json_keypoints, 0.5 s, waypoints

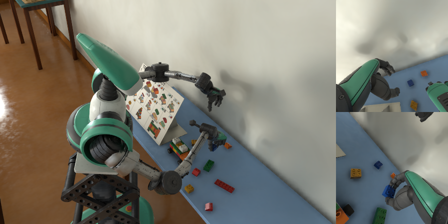R 539 86 77, 1 -1 -100, 69 73 0, 26, tips 15 26 124, 23 67 125, 6 66 125, -10 40 61, -21 40 55. L 540 199 252, -1 0 -100, -71 -70 1, 44, tips 15 -17 124, 24 -76 126, 6 -76 125, -10 -40 66, -21 -39 59. Base. Camera 190 -1113 1285, 7 78 -63, 100 -7 3
{"right": {"points": [538.5, 86.7, 197.2, 523.5, 69.0, 77.3, 554.8, 102.2, 77.1], "thumb": [15.4, 25.6, 124.1], "index": [23.0, 66.6, 125.0], "middle": [5.6, 65.7, 125.3], "ring": [-9.5, 40.0, 61.1], "little": [-20.6, 39.5, 55.3]}, "left": {"points": [540.9, 198.9, 372.4, 517.4, 176.1, 252.6, 562.8, 221.2, 252.3], "thumb": [15.1, -17.0, 124.4], "index": [24.1, -76.3, 125.7], "middle": [6.2, -75.9, 124.9], "ring": [-9.9, -40.0, 66.2], "little": [-21.3, -38.7, 59.4]}, "base": [0.0, 0.0, 0.000]}

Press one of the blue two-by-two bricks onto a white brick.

{"right": {"points": [402.4, 131.9, 228.2, 389.7, 122.3, 108.2, 415.8, 139.1, 108.1], "thumb": [18.0, 55.0, 113.4], "index": [21.5, 52.9, 120.5], "middle": [5.2, 50.7, 119.2], "ring": [-9.5, 40.0, 58.2], "little": [-20.8, 40.2, 52.0]}, "left": {"points": [540.7, 198.8, 372.8, 517.2, 176.1, 252.9, 562.7, 221.3, 252.6], "thumb": [15.3, -16.8, 124.4], "index": [24.1, -76.7, 125.6], "middle": [6.1, -75.5, 124.9], "ring": [-9.9, -40.0, 65.7], "little": [-20.7, -38.8, 58.9]}, "base": [-0.1, -0.1, 0.000]}
